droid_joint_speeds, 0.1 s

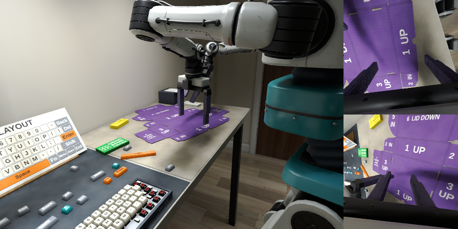R joints 81 34 -88 80 -69 59 38, 542 -32 108, 2 62 -78, -1 -79 -62, 54. L joints 98 19 -111 97 -86 71 -16, 442 55 60, 2 0 -100, -100 5 -2, 128. Torso joints 354. Base. Camera -109 683 367, 69 -64 -33, -69 -72 -4

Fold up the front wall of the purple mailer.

[-0.20, -0.16, -0.02, -0.26, 0.01, -0.13, -0.15, 0.82, -0.01, 0.01, -0.01, 0.01, -0.01, -0.01, 0.00, 0.00, 0.001, 0.000, 0.000, 0.00]
